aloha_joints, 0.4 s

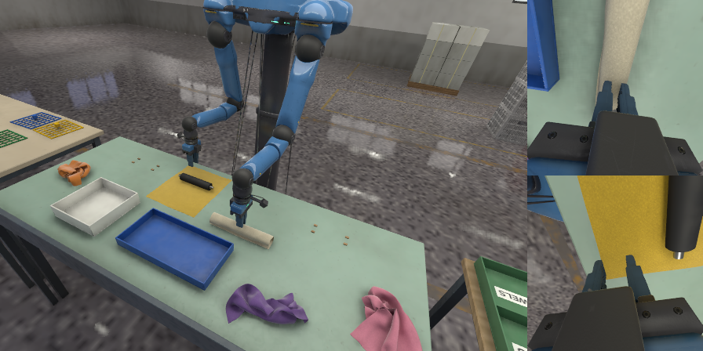R joints 14 -23 114 0 -91 -104, 283 -265 51, 0 0 -100, 100 0 0, 32. L joints -5 18 70 0 -89 -85, 544 177 54, 0 0 -100, -100 0 0, 12. Torso joints 790. Base. Camera 1198 520 824, -75 -31 -58, -42 90 8
[-0.085, 0.319, 1.230, -0.002, -1.548, -1.488, 0.13, 0.242, -0.409, 1.996, 0.003, -1.584, -1.809, 0.34, 0.790, 0.000, 0.000, 0.000]

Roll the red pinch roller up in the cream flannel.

[-0.081, 0.378, 1.139, -0.002, -1.516, -1.492, 0.13, 0.241, -0.408, 1.996, 0.003, -1.585, -1.809, 0.34, 0.790, 0.000, 0.000, 0.000]
